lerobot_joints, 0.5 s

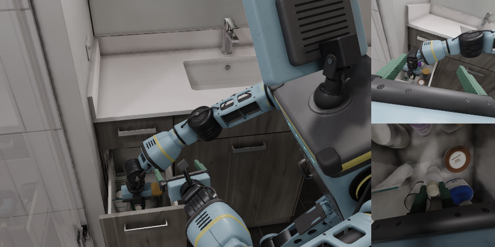R joints 87 18 -91 27 -94 57 101, 606 -300 559, 0 1 -100, -100 -1 0, 26. L joints 123 28 -112 111 -58 -5 -36, 474 -99 952, 16 -95 -27, -99 -17 0, 110. Torso joints 377. Camera 570 644 1681, -13 -79 -60, -99 16 0
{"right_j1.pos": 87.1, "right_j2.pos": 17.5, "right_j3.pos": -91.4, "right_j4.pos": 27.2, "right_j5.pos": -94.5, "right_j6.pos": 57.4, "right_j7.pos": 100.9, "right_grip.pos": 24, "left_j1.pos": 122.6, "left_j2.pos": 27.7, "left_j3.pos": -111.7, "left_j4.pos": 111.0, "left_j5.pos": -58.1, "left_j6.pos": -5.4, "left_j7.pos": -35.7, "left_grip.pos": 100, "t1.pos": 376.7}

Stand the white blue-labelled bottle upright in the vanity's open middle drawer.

{"right_j1.pos": 87.1, "right_j2.pos": 17.6, "right_j3.pos": -91.5, "right_j4.pos": 27.4, "right_j5.pos": -94.6, "right_j6.pos": 57.3, "right_j7.pos": 101.0, "right_grip.pos": 43, "left_j1.pos": 122.6, "left_j2.pos": 27.7, "left_j3.pos": -111.7, "left_j4.pos": 111.0, "left_j5.pos": -58.1, "left_j6.pos": -5.4, "left_j7.pos": -35.7, "left_grip.pos": 100, "t1.pos": 376.7}
